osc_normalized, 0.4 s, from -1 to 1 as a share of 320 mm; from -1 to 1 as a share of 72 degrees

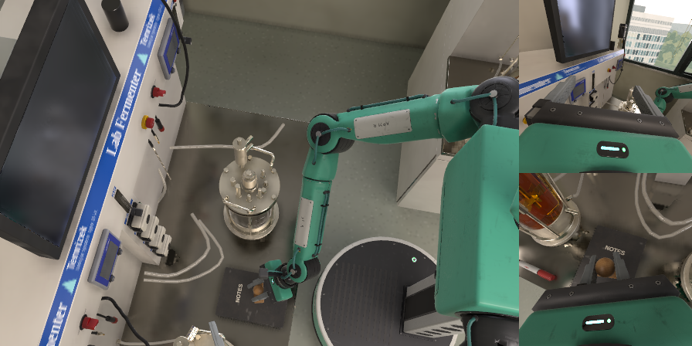R 518 118 91, 59 33 -73, 48 -87 -1, 29. L 602 302 730, 51 -86 -7, -86 -50 -7, 110. Camera 462 312 1606, 7 -35 -93, -98 -19 0

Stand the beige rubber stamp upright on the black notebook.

[0.007, 0.018, 0.002, -0.001, 0.000, 0.003, 1.00, 0.000, -0.001, 0.000, 0.000, 0.000, 0.000, -1.00]
